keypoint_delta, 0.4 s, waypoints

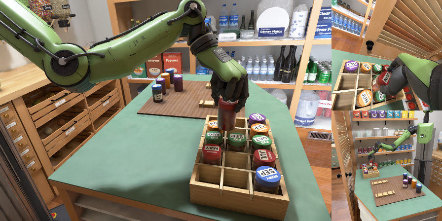R 133 229 452, 0 100 1, 66 0 -75, 23, tips 15 20 124, 16 72 125, 7 44 63, -10 43 56. Base. Camera 1293, -4 46 89, 100 8 0

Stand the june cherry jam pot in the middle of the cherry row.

R505499419516500491483500505t502517496i502482496m500500500r500500500 B500500500
